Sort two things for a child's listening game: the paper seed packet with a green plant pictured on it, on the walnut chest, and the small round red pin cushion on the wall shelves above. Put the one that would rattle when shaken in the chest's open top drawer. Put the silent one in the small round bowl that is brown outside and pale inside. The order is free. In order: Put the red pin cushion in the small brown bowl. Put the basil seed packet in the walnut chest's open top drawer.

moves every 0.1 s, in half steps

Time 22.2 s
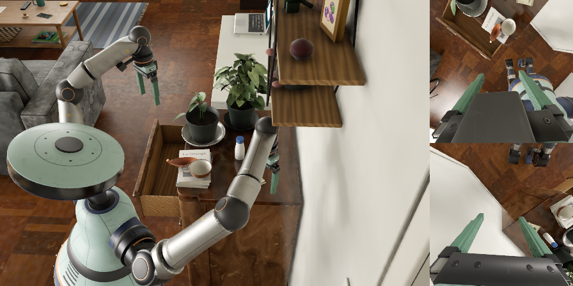C542 R534751476499600500435499576080e507705412 L438712548501600501566500424080e381687523

hold
E496490
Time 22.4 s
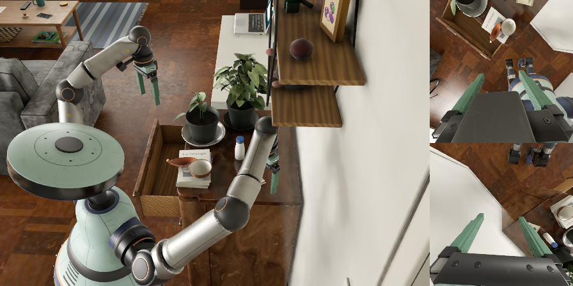C542 R534751476499600500435499576080e507705412 L438712548501600501566500424080e381687523

E487465
E476433
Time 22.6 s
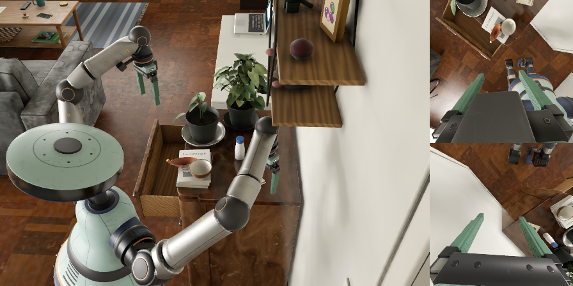C542 R534751476499600500435499576080e507705412 L438712548501600501566500424080e381687523

E468410
E467406
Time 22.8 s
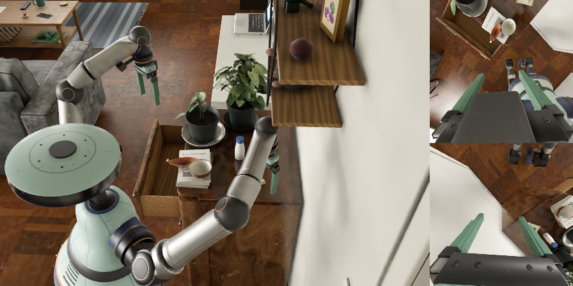C542 R534751476499600500435499576080e507705412 L438712548501600501566500424080e381687523

E473425
hold
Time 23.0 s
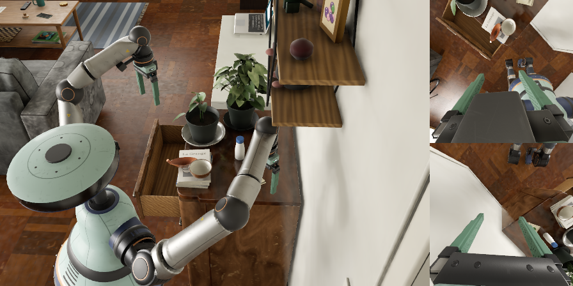C542 R534751476499600500435499576080e507705412 L438712548501600500566500424080e381687523

hold
hold
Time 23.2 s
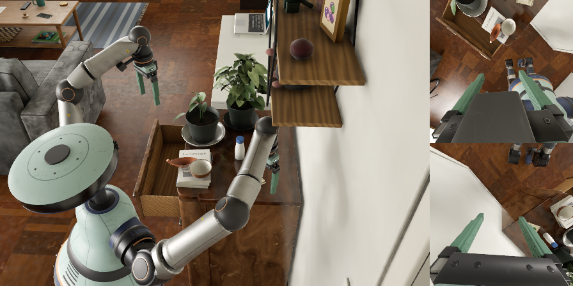C542 R534751476499600500435499576080e507705412 L438712548501600500566500424080e381687523

hold
hold
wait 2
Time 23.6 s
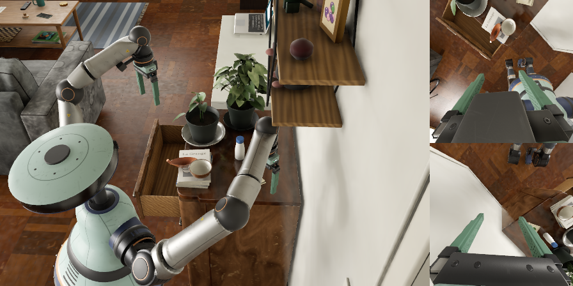C542 R534751476499600500435499576080e507705412 L438712548501600501566500424080e381687523

R496496500511502506500
R493490502524504511500
